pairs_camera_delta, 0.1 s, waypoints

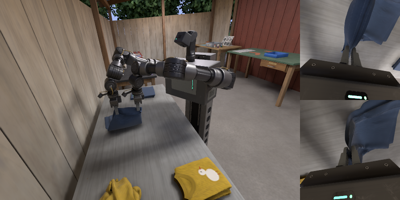R -225 82 959, 8 86 50, -19 -48 85, 11. L -84 58 973, 1 84 54, -19 -53 82, 8. Base. Camera 680, -9 -89 -45

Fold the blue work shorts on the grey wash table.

R: position x=-2 y=-14 z=+3 rotation rx=-0.1 ry=+0.0 rz=-0.1 grip=-6 | L: position x=-2 y=-15 z=+4 rotation rx=+0.0 ry=+0.1 rz=-0.2 grip=-4 | base forward=+0 left=+0 turn_left=+0.0
